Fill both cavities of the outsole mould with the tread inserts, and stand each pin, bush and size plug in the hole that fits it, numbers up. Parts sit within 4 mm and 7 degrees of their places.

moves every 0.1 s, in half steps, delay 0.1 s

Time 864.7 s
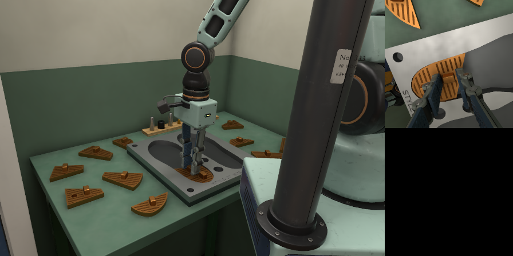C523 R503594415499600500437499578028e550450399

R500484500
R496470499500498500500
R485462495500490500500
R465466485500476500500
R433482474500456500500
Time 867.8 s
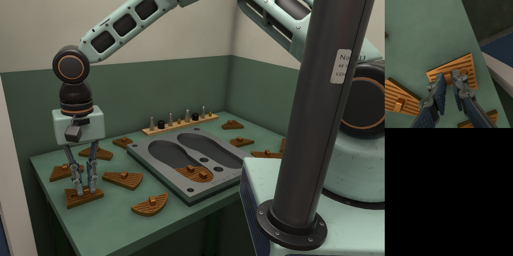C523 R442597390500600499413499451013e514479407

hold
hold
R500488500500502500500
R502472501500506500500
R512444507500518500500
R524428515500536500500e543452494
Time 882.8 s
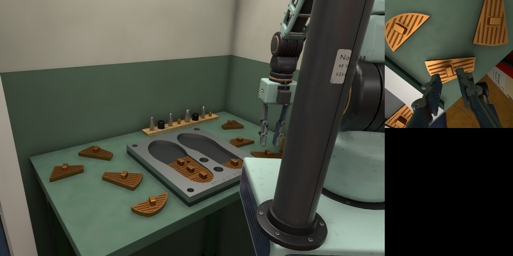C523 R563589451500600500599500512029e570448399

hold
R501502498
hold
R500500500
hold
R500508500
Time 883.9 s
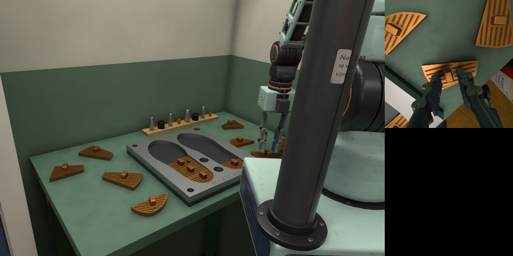C523 R564595451500600501599500512029e570451404

hold
R500502500
R500500500500500500471
R500502500
hold
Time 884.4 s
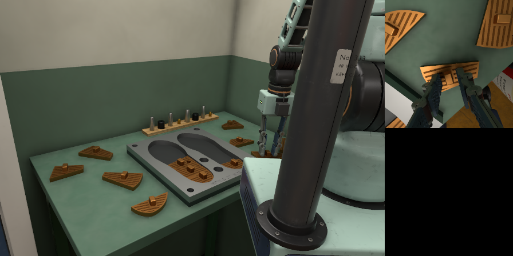C523 R564597451500600501599500512025e570452405

hold
hold
hold
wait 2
R500488500
R496474499500498500500
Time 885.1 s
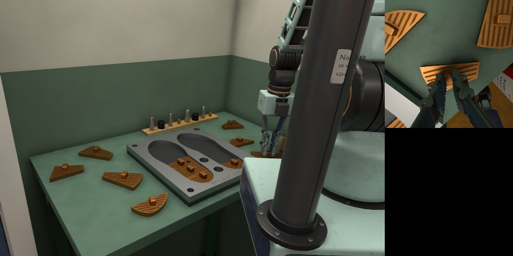C523 R564597451500600501599500512013e570452405

R479446494500494500500
R455424490500490500500
R424428481500484500500
R400448476500480500500
R384474473498476499500
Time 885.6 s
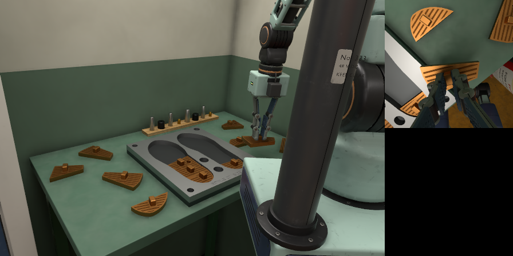C523 R551582448500600502598500521013e567445393

R379490471498474499500
R377500470499472502500
R375500469499474502500
R379500471499474502500
R379502471499474502500
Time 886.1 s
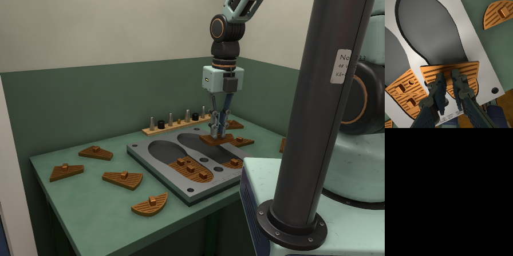C523 R518579440500600501590499544013e555445391

R385506471499474502500
R394512474499478502500
R416520480499482502500
R443528486499488502500
R473530492501494503500
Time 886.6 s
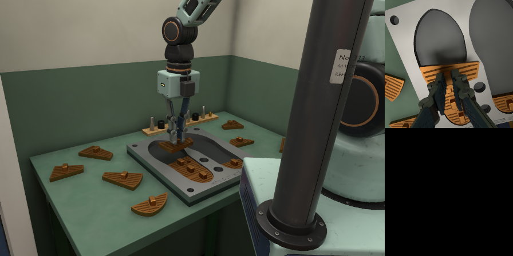C523 R491583433500600500579500561013e542451395

R492526499
R500514500
R500508500
hold
R500500500
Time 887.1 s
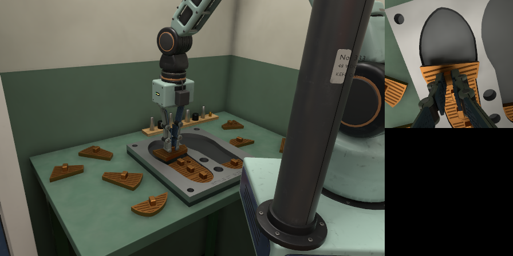C523 R489588432499600501578500563012e539454398

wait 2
R500500500
R503502499
R503506499500498500500
R500510500
R500512500
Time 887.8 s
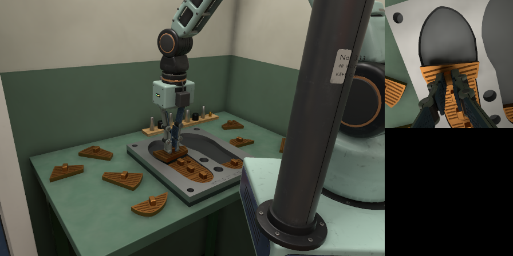C523 R489589432499600501578500563013e538454398

R500510500
R501510498
R501510498
R503510499
R503508499
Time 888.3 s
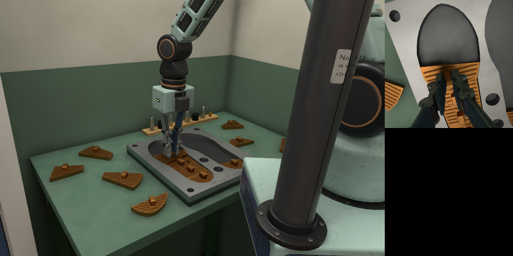C523 R489592432499600501577500563013e537455400

R500508500
R500504500
hold
hold
R500500500500500500510
R500500500500500500507
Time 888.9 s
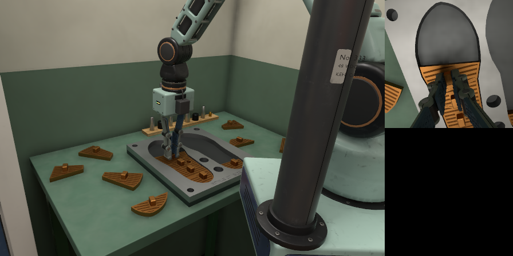C523 R489594432499600501577500563013e536456400

hold
hold
R500494500
R500484500
R496472499
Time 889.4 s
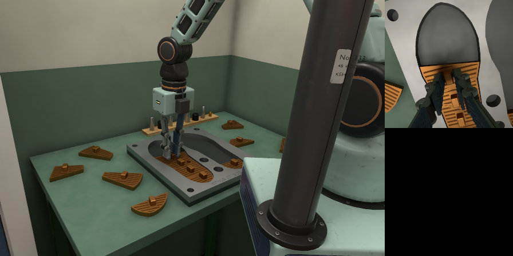C523 R489593432499600501577500563020e536456400

R491460497500496500500
R470462494500486500516
R441478487498470499500
R412494479498458499500
R393502474500450500500e453536519
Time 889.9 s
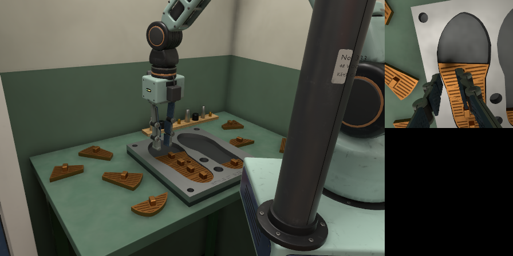C523 R480585430499600500567501575032e537454398

R386502469500444500500e446544519
R379500469500442500500e439550516
R379500469500442500500
R379500469501442503500
R381502470501444503500
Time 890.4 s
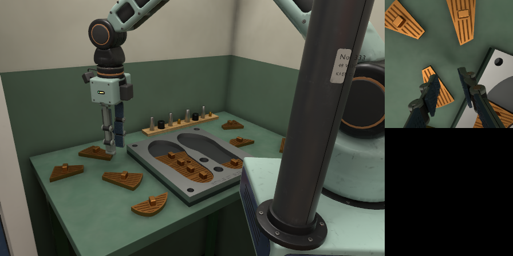C523 R448585421500600499520501598036e522466402

R385500471501446503500
R395502473499450502500
R418504479499460502500
R448512490501476503500
R474520495501488503500
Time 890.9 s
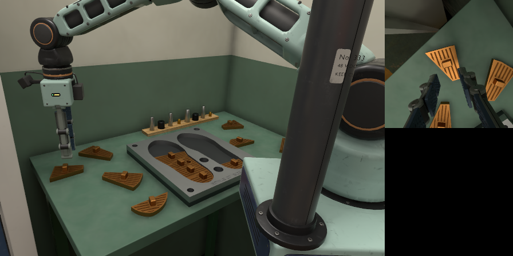C523 R422586414500600499476501597036e504485400

R490526498
R498522499
R500512500
hold
hold
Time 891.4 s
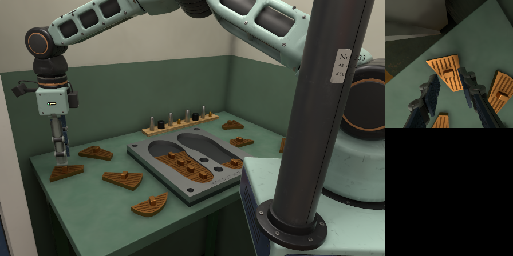C523 R420591414500600500473500596036e501489400

hold
R502506501
R502514501
R502522501
R500524500
R501522498
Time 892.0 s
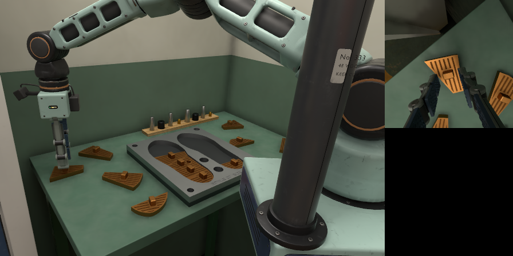C523 R420593414500600500473500596036e501490400

R500512500
R500506500
hold
hold
R500500500500500500473
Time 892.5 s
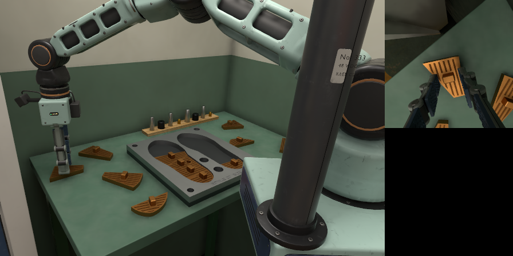C523 R420597414500600500473500596036e500492400

hold
hold
hold
hold
hold
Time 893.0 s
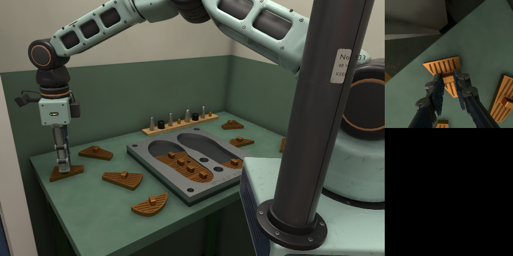C523 R420597414500600500473500596020e500492400

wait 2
R502488501
R508470503500506500500
R528442506499520502500
R553426511500538500500
R585440518500560500500
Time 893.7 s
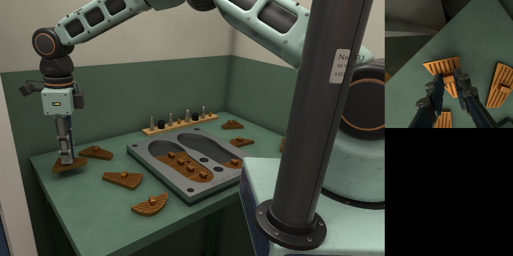C523 R424589415498600500483500599019e503486400

R609468522499578497500
R619488524499586497500
R623496525499588497500
R625500524499588497500
R623500525499588497500
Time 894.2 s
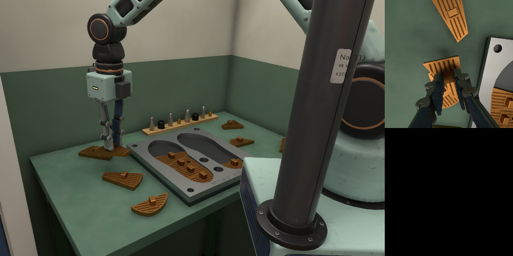C523 R454582421498600500555501584019e522463398

R625498526499590497500
R625498524499590497500
R625500524499592497500
R623500525501590498500
R623500525501588498500
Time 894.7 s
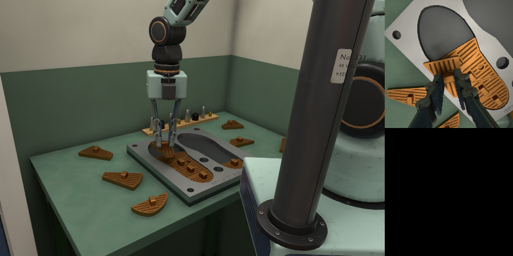C523 R488582428499600500599501514019e536451391

R625498526501590498500
R621498525500588500500
R615500523498584499500
R599502519499572497500
R577504515501556498500
